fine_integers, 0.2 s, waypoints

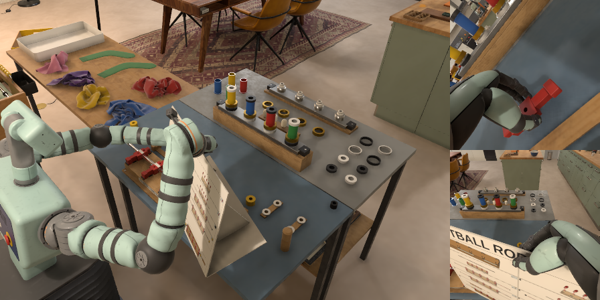R 424 -379 448, 7 66 -75, 92 -33 -21, 0, tips 13 32 104, 18 42 106, 3 43 103. L 680 -47 30, 0 0 -100, -100 -1 0, 28, tips 13 -19 104, 18 -59 106, 3 -60 105. Base. Camera -59 -998 1089, 53 56 -64, 72 -69 0
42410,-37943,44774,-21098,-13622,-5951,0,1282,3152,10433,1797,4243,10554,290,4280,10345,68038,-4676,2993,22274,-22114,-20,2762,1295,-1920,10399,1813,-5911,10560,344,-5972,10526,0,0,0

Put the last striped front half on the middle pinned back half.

42345,-37941,44849,-21110,-13631,-5946,0,1516,4250,10035,1711,3469,10226,341,3903,10131,67840,-4567,7862,22231,-22166,-27,1303,1376,-2884,10169,1768,-5231,10397,347,-5669,10428,0,12,0
